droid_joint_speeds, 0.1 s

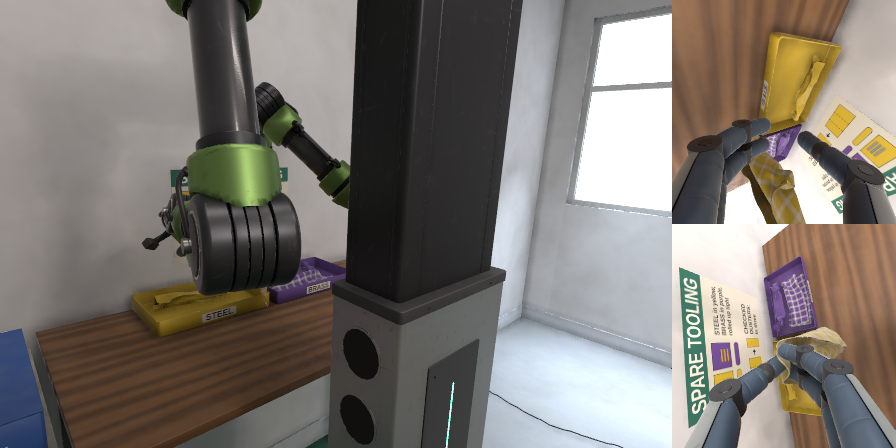R joints -44 0 132 -62 -85 -156, 467 -98 1262, 43 -42 -80, -86 8 -50, 0, tips 0 -4 145, 12 3 146, -12 4 148. L joints -13 -30 120 -12 -13 -145, 448 107 1075, 56 -36 -74, 82 15 55, 28, tips 0 23 145, 12 -22 147, -12 -22 147. Torso joints 840. Base. Camera -429 453 1344, 73 -66 -21, -66 -75 4

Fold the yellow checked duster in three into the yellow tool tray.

[0.00, 0.00, 0.00, 0.00, 0.00, 0.00, 1.00, 0.000, 0.000, 0.000, 0.000, 0.000, 0.000, 0.000, 0.000, 0.000, 0.05, -0.04, -0.20, 0.35, 0.72, -0.42, 0.78, 0.000, 0.000, 0.000, 0.000, 0.000, 0.000, 0.000, 0.000, 0.000, 0.000, 0.000, 0.000, 0.00]
